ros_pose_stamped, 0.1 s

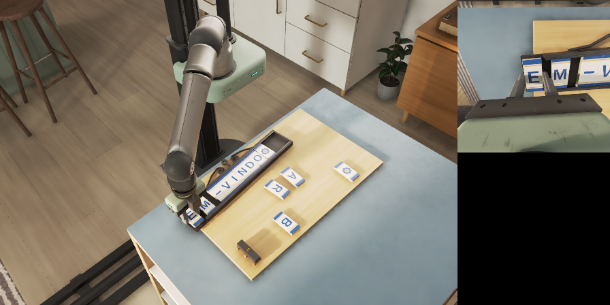R 497 -489 38, 0 0 -100, -7 100 0, 35. Base. Camera 1140 -811 1091, -53 40 -75, 66 74 -7
pose: {position: {x: 0.4968, y: -0.4892, z: 0.0376}, orientation: {x: 0.037, y: -0.999, z: 0.002, w: 0.000}}
gripper: {position: 0.0348}
base: {forward: 0.0000, left: 0.0000, turn_left: 0.000}

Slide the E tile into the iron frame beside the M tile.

pose: {position: {x: 0.4981, y: -0.4889, z: 0.0316}, orientation: {x: 0.037, y: -0.999, z: -0.002, w: -0.002}}
gripper: {position: 0.0498}
base: {forward: -0.0001, left: -0.0001, turn_left: 0.000}
